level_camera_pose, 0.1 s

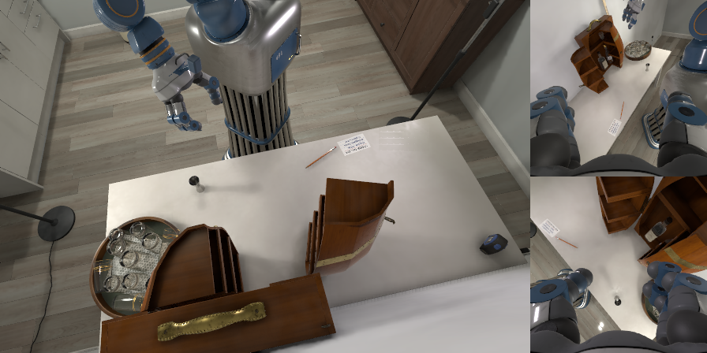R -164 432 360, 44 84 -33, -50 -8 -86, 63, tips 0 -43 116, 15 43 117, -15 43 117. L 255 278 781, -50 50 -71, -75 16 64, 115, tips 0 72 116, 15 -71 117, -15 -71 117. Camera 994, -6 91 41, 100 6 0
R459608340544584467450492414063t500500500i500500500m500500500 L564569445450550429425516564115t500500500i500500500m500500500

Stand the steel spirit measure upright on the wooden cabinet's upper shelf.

R459617339532587462440488421070t500497500i500503500m500503500
